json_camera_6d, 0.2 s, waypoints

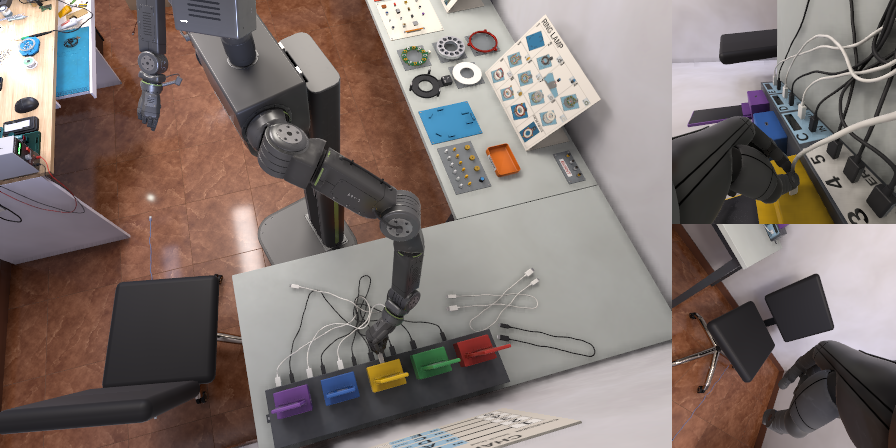R -617 -340 1295, -42 39 82, 9 92 -39, 15, tips 13 20 105, 13 59 105, 6 37 62, -8 34 55, -18 33 50. L 131 382 1152, 18 92 34, 97 -23 8, 0, tips 14 -33 103, 14 -46 105, 6 -38 53, -9 -36 47, -18 -35 43. Base. Camera 2103, -1 -38 -93
{"right": {"position": [-0.617, -0.340, 1.295], "rotation": [0.904, 0.087, 0.419, 0.091, 0.918, -0.385], "gripper": 0.015, "thumb": [0.013, 0.020, 0.105], "index": [0.013, 0.059, 0.105], "middle": [0.006, 0.037, 0.062], "ring": [-0.008, 0.034, 0.055], "little": [-0.018, 0.033, 0.050]}, "left": {"position": [0.131, 0.382, 1.152], "rotation": [-0.152, -0.319, 0.936, 0.971, -0.225, 0.081], "gripper": 0.000, "thumb": [0.014, -0.033, 0.103], "index": [0.014, -0.046, 0.105], "middle": [0.006, -0.038, 0.053], "ring": [-0.009, -0.036, 0.047], "little": [-0.018, -0.035, 0.043]}, "base": [0.000, 0.000, 0.000]}

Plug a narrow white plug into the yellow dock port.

{"right": {"position": [-0.616, -0.338, 1.294], "rotation": [0.903, 0.095, 0.418, 0.083, 0.919, -0.386], "gripper": 0.015, "thumb": [0.013, 0.020, 0.104], "index": [0.013, 0.059, 0.105], "middle": [0.006, 0.036, 0.061], "ring": [-0.008, 0.034, 0.055], "little": [-0.018, 0.033, 0.049]}, "left": {"position": [0.132, 0.383, 1.150], "rotation": [-0.155, -0.323, 0.934, 0.970, -0.229, 0.081], "gripper": 0.001, "thumb": [0.014, -0.045, 0.100], "index": [0.016, -0.033, 0.100], "middle": [0.006, -0.038, 0.053], "ring": [-0.009, -0.036, 0.046], "little": [-0.018, -0.034, 0.043]}, "base": [0.000, 0.000, 0.000]}
